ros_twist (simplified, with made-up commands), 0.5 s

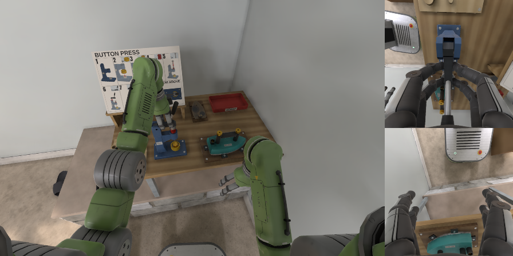R 335 -197 98, 0 0 -100, 0 100 0, 126, tips 18 -74 147, 18 74 147, -18 74 147, -18 -74 147. L 589 95 204, 2 -13 -99, 99 14 0, 9, tips 19 11 146, 18 -14 146, -18 -13 146, -18 12 145. Base. Camera 111 -3 713, 66 -2 -75, -3 -100 0

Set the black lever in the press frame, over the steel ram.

right_twist: {linear: {x: -0.001, y: 0.000, z: 0.000}, angular: {x: 0.00, y: 0.00, z: 0.00}}
right_gripper: {position: 0.126}
right_thumb: {thumb_x: 0.000, thumb_y: 0.000, thumb_z: 0.000}
right_index: {index_x: 0.000, index_y: 0.000, index_z: 0.000}
right_middle: {middle_x: 0.000, middle_y: 0.000, middle_z: 0.000}
right_ring: {ring_x: 0.000, ring_y: 0.000, ring_z: 0.000}
left_twist: {linear: {x: 0.001, y: 0.001, z: -0.004}, angular: {x: 0.00, y: 0.00, z: 0.00}}
left_gripper: {position: 0.014}
left_thumb: {thumb_x: -0.001, thumb_y: 0.070, thumb_z: 0.042}
left_index: {index_x: 0.000, index_y: -0.096, index_z: 0.065}
left_middle: {middle_x: 0.000, middle_y: -0.093, middle_z: 0.066}
left_ring: {ring_x: 0.000, ring_y: 0.092, ring_z: 0.063}
cmd_vel: {linear: {x: 0.000, y: 0.000}, angular: {z: 0.000}}
